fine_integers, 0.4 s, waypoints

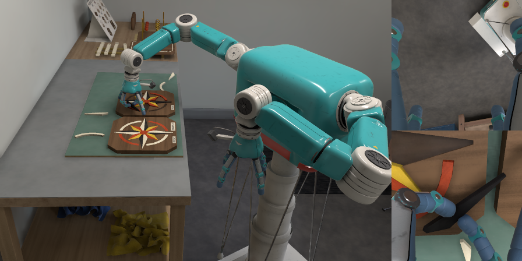R 373 -566 50, 2 -5 -100, 98 20 1, 9, tips 0 -11 111, 85 0 117, 0 11 111, -85 0 116. L 405 206 199, 0 0 -100, 0 -100 0, 126, tips 0 73 123, 73 0 123, 0 -73 123, -73 0 123. Base. Camera 972 802 793, -49 -71 -50, -84 54 5
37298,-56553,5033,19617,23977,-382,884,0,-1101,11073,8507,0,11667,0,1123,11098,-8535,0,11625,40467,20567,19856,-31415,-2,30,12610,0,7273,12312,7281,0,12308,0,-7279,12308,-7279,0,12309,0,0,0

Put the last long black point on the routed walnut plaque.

34040,-56819,5051,22980,20822,-503,0,0,-912,10909,8474,0,11688,0,789,10851,-8502,0,11645,40402,20628,19865,-31416,-3,15,12610,0,7274,12311,7281,0,12308,0,-7281,12308,-7280,0,12308,25,1,-2
